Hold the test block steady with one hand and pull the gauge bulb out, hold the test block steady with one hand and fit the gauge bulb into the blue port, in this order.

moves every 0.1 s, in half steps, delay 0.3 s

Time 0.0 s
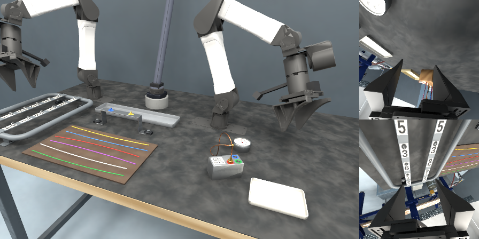C526 R366564440514584448598480493075 L592569398519580443588512546075

hold
R517494492496498498500 L496500500504492506500
R542484479491494496500 L487502499511482516500
R574474465487488494500 L478504495516472524500
R608462449483478495497 L469504491520468529497
R627458445479474497500 L467500485521464531500
R632462444480474500500 L466496483522462529500
R631462442479474502500 L465496480523462532500
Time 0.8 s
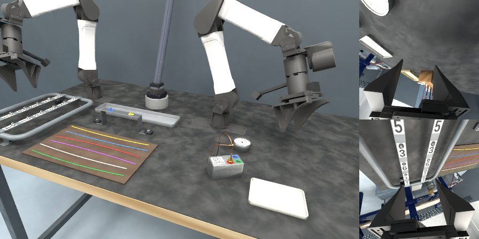C526 R369563438516584448598479496075 L591570398518582445586514550075

R627456434478476501500 L466496478523460532500
R626462427478476501500 L466496478523460532500
R630474424481476498497 L466496478523460532497
R635480422481474498500 L466494478524460530500
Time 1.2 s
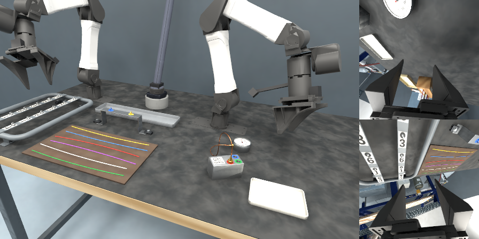C526 R389558430526579445597479515072 L586570394513588454577520561072

R634482419481474498500 L467492477524462530497
R633484416479474497500 L467492477524462530500
R634482415477474497500 L467494477524462530500
R634480415476472496500 L463492475522462534500
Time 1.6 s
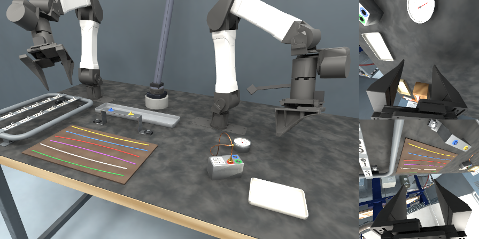C526 R410555423537575445592479534069 L581570390506593463564525573069

R636480415476472496496 L457490473520464535500
R640482415476468496500 L455488469519464537500
R647482418475462493500 L453488468519464537497
R652484423475458493500 L450488465516464538500
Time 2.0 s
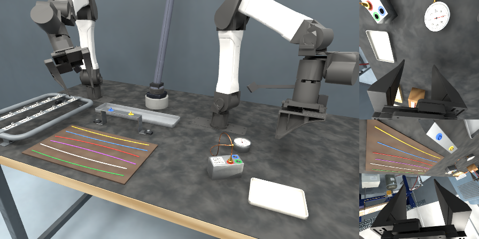C526 R433555414548572450583480552065 L576570385496596473547525584067

R654486428475458493500 L448490464518464539500
R656492433476458494500 L449488462516464538500
R654498439477458492500 L448488460518464539500
R653504441479458493500 L451488459517464536500
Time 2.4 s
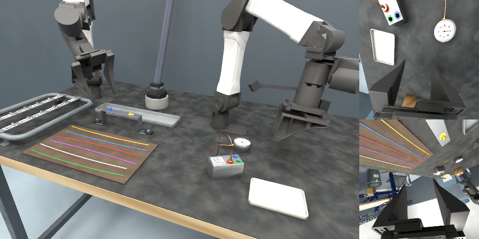C526 R451555406557568454574483565065 L571570382488597480533523591064

R650512446481458494500 L452488461519464537500
R649522454485458495500 L453488464519464537500
R644536465488458497500 L452488466519464537500
R643548473491458500500 L449492471520464539500
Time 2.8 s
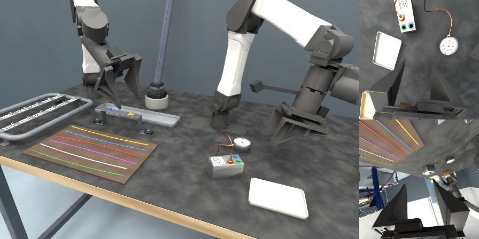C526 R472556397566564460560487579065 L565570378476596486517519597064

R639556478491458500500 L441500481524466541500
R628566482493460501500 L442506488524468539500
R614572489494464499500 L445508491521472536500
R595572494494468499500 L450508495519476530500
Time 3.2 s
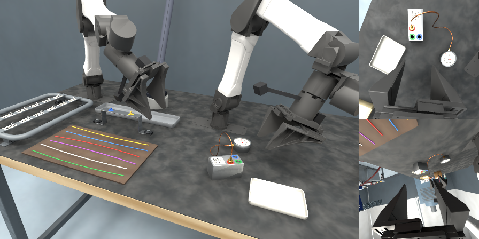C526 R492559390574560468545493589065 L560570375465593490500511599064

R578564497493474497500 L454510500518480528500
R556548501493480497500 L463508499
hold
hold
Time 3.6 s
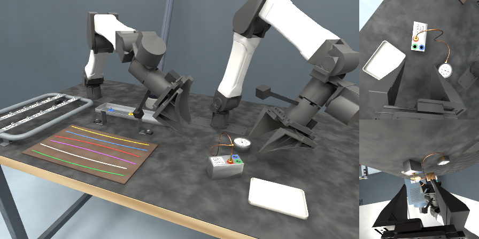C526 R512566384579556477529499596065 L554570373454588492487502599064

hold
L482506505508496512500
hold
hold
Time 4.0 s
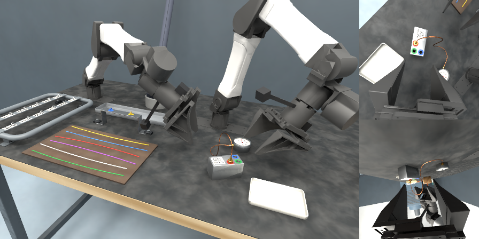C526 R515571385580557480524499597065 L552570372451587492483499598064

hold
L486508502505498509497
L489516486494496504500
L489526471481496498497
L480542467473496497500
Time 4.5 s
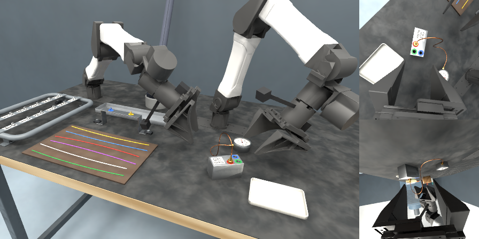C526 R515571385580556480524500597065 L552570372450586492482499598064

L468554468471496496500
L461552474472496499500
L460544478474496499500
L467532477
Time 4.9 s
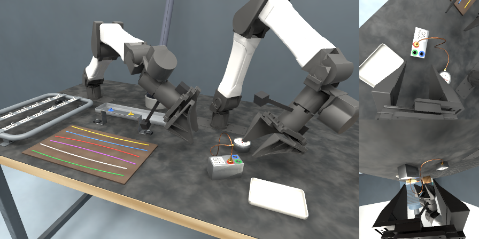C526 R515571385580556480524500597065 L550575372450586489482501598058

L475520478480498500500
L483508479483498499500
hold
hold
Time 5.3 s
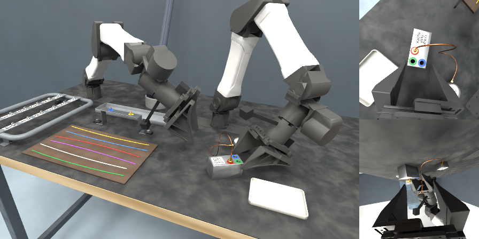C526 R515571385580556480524500597065 L544583372449585485482507598058

L494492489491498500487
L492490492
hold
hold
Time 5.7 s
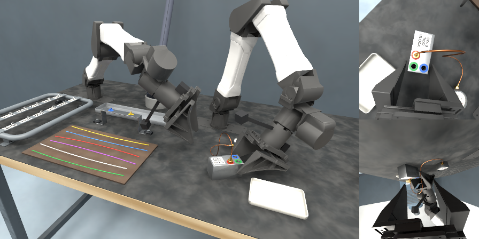C526 R515571385580556480524500597065 L543585370450585481481511598058

L491490496495498502482
hold
hold
hold
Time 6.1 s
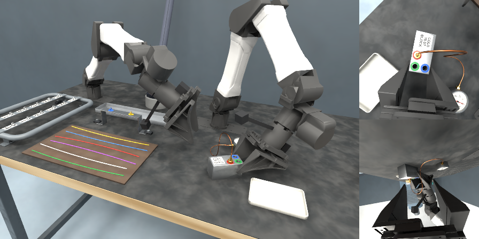C526 R515571385580556480524500597065 L543585370450585481481511598040

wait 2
L483490508498512504500
L476490520502524505500
L464490528502538505500
L454490534502546505500
L450488535503550508500
L450484535503550508500
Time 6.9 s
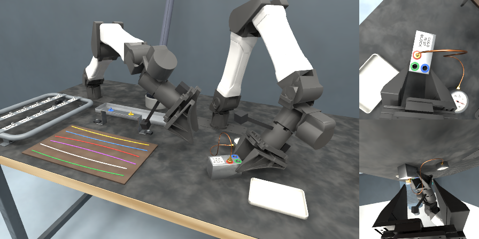C526 R515571385580556480524500597065 L542585371450585482484511598040

L453482532503546508500
L457482527503542508500
L464480523503534508500
L470482519503526508514
